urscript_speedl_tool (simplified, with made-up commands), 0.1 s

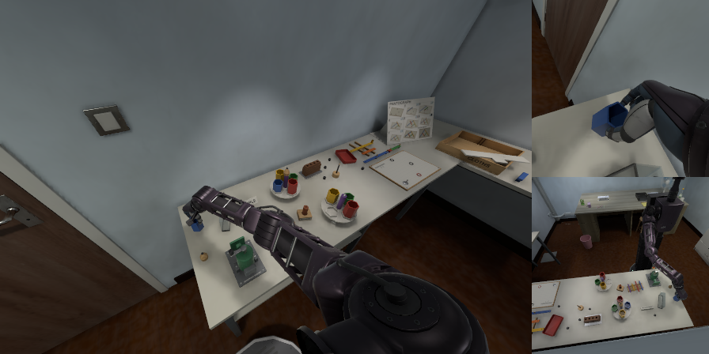R -289 615 419, 0 100 0, -87 0 49, 25, tips 13 13 104, 12 65 105, 5 37 56, -8 34 50, -18 33 45. Base. Head -31 42. Camera 709, 0 67 74, 100 0 0

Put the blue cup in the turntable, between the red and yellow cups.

speedl(in_tool([-0.005, -0.003, -0.242, 0.00, 0.01, 0.30]), a=5)
rq_move(222)
set_thumb([0.000, 0.000, 0.000])
set_index([0.000, 0.000, 0.000])
set_middle([0.000, 0.000, 0.000])
set_ring([0.000, 0.000, 0.000])
set_little([0.000, 0.000, 0.000])
set_base([0.000, 0.000, 0.00])
set_head([0.00, 0.00])
